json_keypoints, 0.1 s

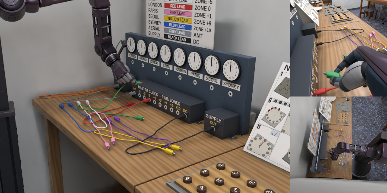R 62 -609 111, -14 -67 -73, -94 33 -11, 2, tips 13 29 104, 14 50 105, 6 38 53, -8 34 48, -18 34 44. Base. Camera -1225 -128 492, 88 -36 -31, -38 -93 0
{"arm": {"points": [79.1, -528.4, 198.5, 72.0, -612.5, 112.4, 51.5, -605.3, 109.9], "thumb": [12.9, 29.1, 104.2], "index": [13.6, 49.8, 105.1], "middle": [5.7, 37.5, 53.1], "ring": [-8.2, 34.0, 48.4], "little": [-18.1, 33.7, 43.8]}, "base": [0.0, 0.0, 0.000]}

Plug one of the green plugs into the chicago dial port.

{"arm": {"points": [122.5, -516.4, 211.8, 130.8, -601.9, 127.4, 111.4, -598.4, 124.3], "thumb": [14.9, 45.1, 98.2], "index": [16.1, 33.8, 99.1], "middle": [5.7, 37.1, 53.3], "ring": [-8.2, 34.2, 48.2], "little": [-17.8, 33.8, 43.8]}}
